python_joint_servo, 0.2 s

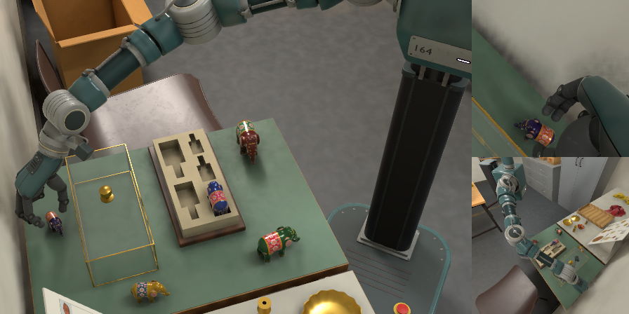R joints 54 63 -66 44 93 -36 3, 592 -603 45, 6 15 -99, 90 -45 -1, 37, tips 15 21 124, 24 72 125, 6 73 125, -10 40 66, -21 39 60. Torso joints 703. Base. Camera 1125 87 1079, -60 -30 -74, -45 90 0
arm.servo_j([0.946, 1.108, -1.143, 0.769, 1.624, -0.634, 0.046])
arm.gripper.move(0.037)
arm.move_thumb(0.015, 0.021, 0.124)
arm.move_index(0.024, 0.072, 0.125)
arm.move_middle(0.006, 0.073, 0.125)
arm.move_ring(-0.010, 0.040, 0.066)
arm.move_little(-0.021, 0.039, 0.060)
torso.move(0.703)
base.move(0.000, 0.000, 0.000)

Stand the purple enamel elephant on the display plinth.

arm.servo_j([0.927, 1.083, -1.134, 0.736, 1.635, -0.616, 0.023])
arm.gripper.move(0.036)
arm.move_ring(-0.009, 0.040, 0.066)
arm.move_little(-0.021, 0.039, 0.059)
